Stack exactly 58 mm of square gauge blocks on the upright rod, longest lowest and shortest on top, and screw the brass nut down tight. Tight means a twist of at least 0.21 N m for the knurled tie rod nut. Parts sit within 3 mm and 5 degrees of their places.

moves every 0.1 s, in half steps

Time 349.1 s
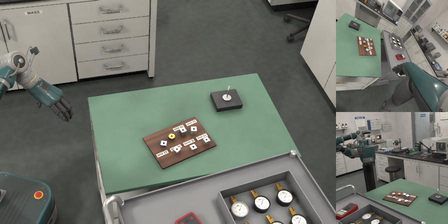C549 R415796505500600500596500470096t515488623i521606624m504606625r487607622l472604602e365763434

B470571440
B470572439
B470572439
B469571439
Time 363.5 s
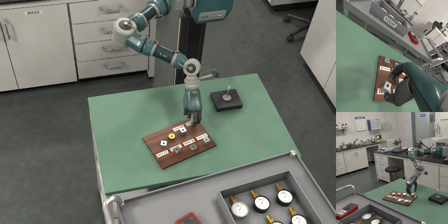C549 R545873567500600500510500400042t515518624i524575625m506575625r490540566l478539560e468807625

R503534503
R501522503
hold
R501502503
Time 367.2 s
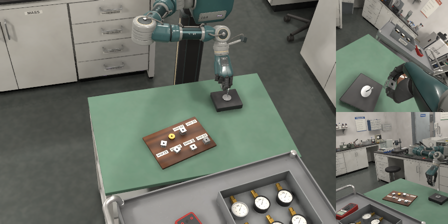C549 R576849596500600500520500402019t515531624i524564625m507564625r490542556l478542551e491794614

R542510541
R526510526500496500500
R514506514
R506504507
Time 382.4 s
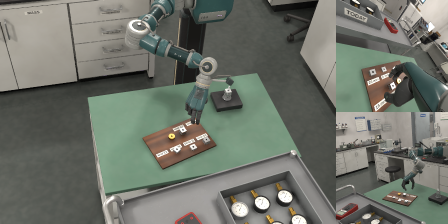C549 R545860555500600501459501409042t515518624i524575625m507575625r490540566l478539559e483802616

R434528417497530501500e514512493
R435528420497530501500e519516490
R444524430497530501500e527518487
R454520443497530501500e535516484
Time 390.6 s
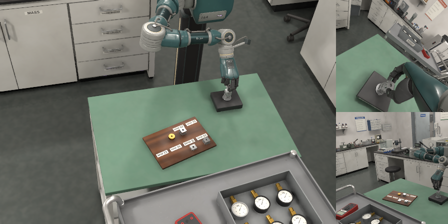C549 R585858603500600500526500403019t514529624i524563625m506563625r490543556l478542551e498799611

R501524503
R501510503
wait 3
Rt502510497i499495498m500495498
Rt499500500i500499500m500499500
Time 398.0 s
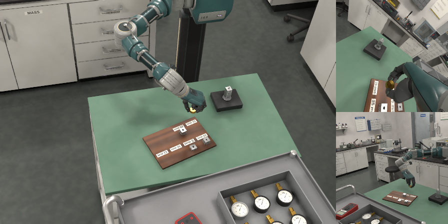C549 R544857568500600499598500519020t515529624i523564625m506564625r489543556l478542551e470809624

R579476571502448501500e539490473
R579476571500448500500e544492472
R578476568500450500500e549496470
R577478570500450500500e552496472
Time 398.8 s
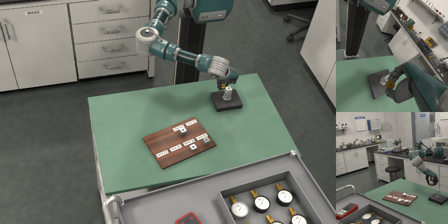C549 R577851596500600500557500582020t515530624i523564625m506565625r489543556l478542551e493806612

R557508551501452498500e572508477
R539512537501460498500e555510486
R525510523500470500500e541506491
R512506513500484500500
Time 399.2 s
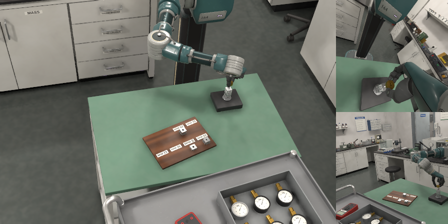C549 R584853603500600500535500594020t515530624i523564625m506565625r489543556l478542551e505807609

R508502507500494500500
R503500503500498500500
hold
R501500503
hold
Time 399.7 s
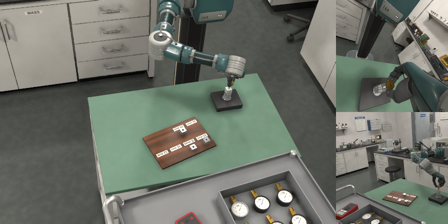C549 R584853603500600500532500595020t515530624i523564625m506565625r489543556l478542551e506807609

hold
hold
R497502501
R496506499
R496510499
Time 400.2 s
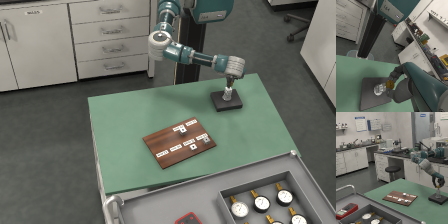C549 R584854603500600500532500595020t515530624i523564625m506565625r489543556l478542551e506808609

R499510502
R501512503
R501512503
hold
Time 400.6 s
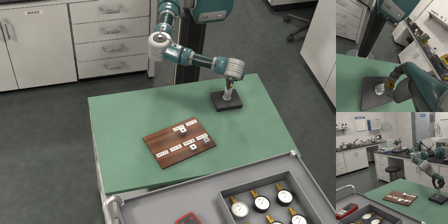C549 R584857603500600500532500595020t515530624i523564625m506565625r489543556l478542551e506809609

Rt501519493m500491497
hold
hold
R501504503
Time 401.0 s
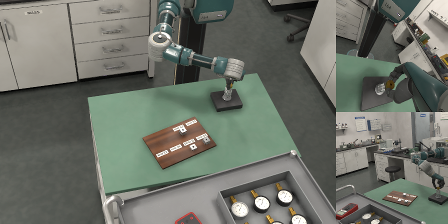C549 R584857603500600500532500595020t514530624i523564625m506565625r489543556l478542551e506809609

R501508503
R501508503500504500500
R501504503499508502500
R501500503499520502500t504518494i499489496
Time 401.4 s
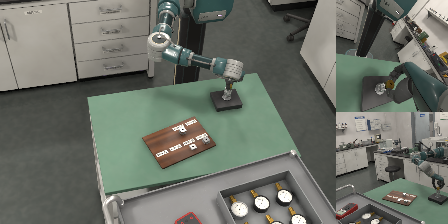C549 R584858603500600500536500593020t513530623i523564625m507565625r489543556l478542551e505810609

R501500503500536500500e469498507
R500500504500558500500
R500500504500576500500e432492518
R500500504499592502500
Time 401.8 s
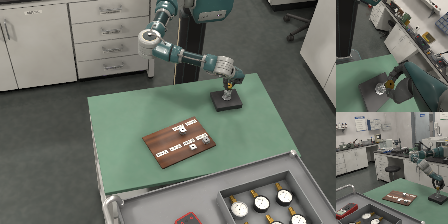C549 R584859603500600500574500567020t513530623i524563624m507565625r489543556l478542551e495809611

R500500504499604502500
R501500503500600500500e437458528
R500500504498588499500
R500500504498580499500t505519495
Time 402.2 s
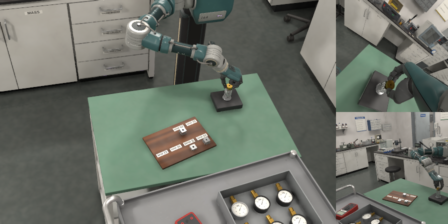C549 R584858603499600500600501505020t513530623i524563624m507565625r489543556l478542551e483802617

R501500503500576500500
R503502503500572500500e498460506
R502502505499572502500
R502502505499576502500
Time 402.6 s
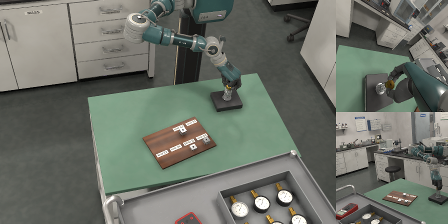C549 R584858603500600500588500453020t514530624i524564625m507565625r489543556l478542551e482794618

R503502503500582500500e532496485
R503502503500588500500
R503504503499600502500t505519494e575492470
R503504503501608503500
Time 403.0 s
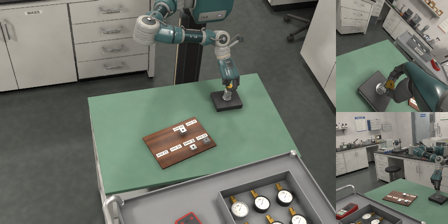C549 R584858603501600500539500408020t515530624i524563624m507565625r489543556l478542551e492793614

R504502501501612503500
R504504501501614503500e617504476
R504504501500614504500e619480488
R504504501500612504500e614442505
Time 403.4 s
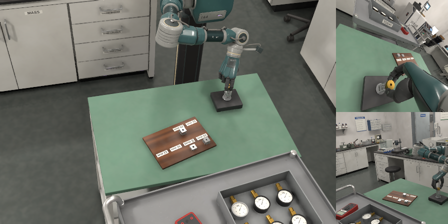C549 R585858603501600500459501409020t515529624i524563624m507565625r489543556l478542551e514791609

R504504501500614504500e601450511
R502504501501614503500e582474511
R502504501501614503500e571474516
R501504503503604503500e573442532
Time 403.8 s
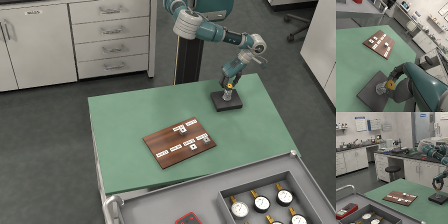C549 R585858603500600499405500468020t515529624i524563624m507564625r489543556l478542551e532782612

R500506504503584503500e585406556
R501504503502564501500e585406567
R502504501500538500500e557446547
R502504501
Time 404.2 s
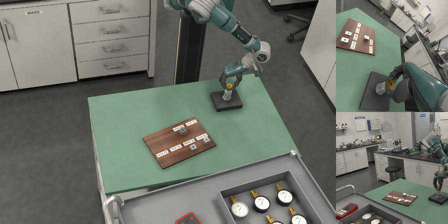C549 R585858602499600499400499506020t515529624i524563624m507564625r489543556l478542551e547765623

hold
hold
R501500503500502500500t503511497i499494499m500495499
R503496503t500501500i500499500m500499500
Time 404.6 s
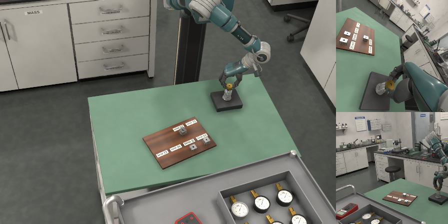C549 R584858602499600499400500507020t515529624i524563625m507565625r489543556l478542551e548765624

Rt500499500i500501500m500501500
R503498503501496498500t500499500i500502500m500501500
R502498505501482498500t501498500i500502500m500502500e487508490
R500498504500462500500t501498500i500502500m500502500e474514483
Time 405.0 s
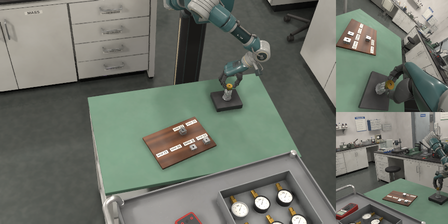C549 R585858603500600500400500498025t515527624i524566625m507567626r489543556l478542551e546765623

R500500504502430501500t500495500i500506500m500505499r500498502l500499501e461518478
R500500504500402500500t500496500r500498506l501498505e446520474
R500498504501390498500i500503501m500503500r500500505l500499503e428526469
R502498505501388498500r500499504l501498505e419528471
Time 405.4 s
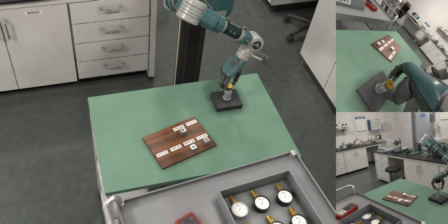C549 R585857603500600501425501434034t515523624i524571625m507572625r490541561l478541555e535769618

R501500503498388499500i499500500r500500502l500500503e411520479
R501500503498388499500r500500502
R500498504499388497500r500500502l500500502
R499498504499388497500r500500502e390500510
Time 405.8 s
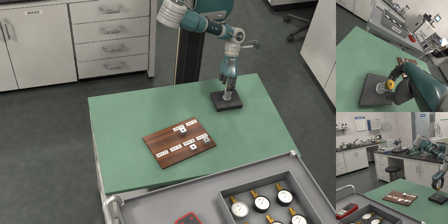C549 R585858604500600500498500400034t515522624i523571625m507572625r490541563l478540558e516772615

R498498504499388497500r500500502
R499498502500390500500r500500502l501500501e393512519
R497500501500398500500e411510522
R500500500501410498500
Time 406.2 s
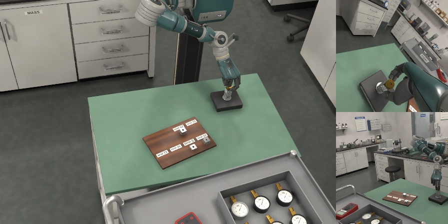C549 R584858604499600500563501422034t515522624i523571625m507572625r490541565l479540559e495773619

R500500500501420498500l500499501e462492519
R501498498501434498500
R501498498501444498500
R501498498501448498500e476534495
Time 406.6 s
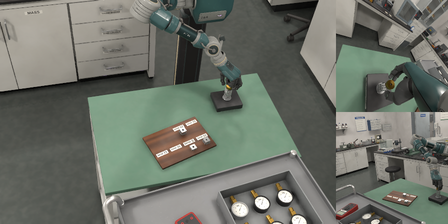C549 R584858604499600500595501467034t515522624i523571625m507572625r490541566l478539560e490771622

R501498498501448498500e461576484
R500500500500440500500e466604478
R500500500498432499500e481610477
R501498503499428497500e498610478
